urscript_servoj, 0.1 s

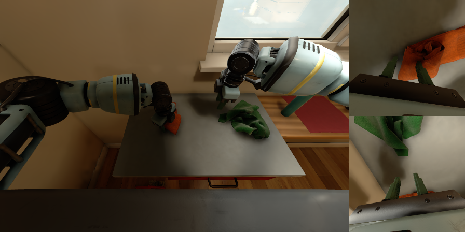R joints 115 40 -90 100 84 -87 -24, 538 -193 286, 13 -1 -99, -99 9 -13, 36. L joints 109 18 -102 91 81 -73 -48, 502 39 165, 7 -4 -100, 84 -54 8, 49. Torso joints 430. Base. Head 0 52. Camera 176 0 655, 62 0 -79, 0 -100 0
servoj([2.0004, 0.6945, -1.5661, 1.7449, 1.4584, -1.5237, -0.4258]) # right
rq_move(173) # right
servoj([1.8971, 0.3117, -1.7879, 1.5904, 1.4200, -1.2699, -0.8305]) # left
rq_move(140) # left
set_torso([0.430])
set_base([0.000, 0.000, 0.0000])
set_head([0.0005, 0.9068])

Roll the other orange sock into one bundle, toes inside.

servoj([1.8937, 0.3131, -1.7878, 1.5871, 1.4261, -1.2705, -0.8366]) # left
rq_move(233) # left
set_base([0.000, 0.000, 0.0001])
set_head([0.0022, 0.9080])
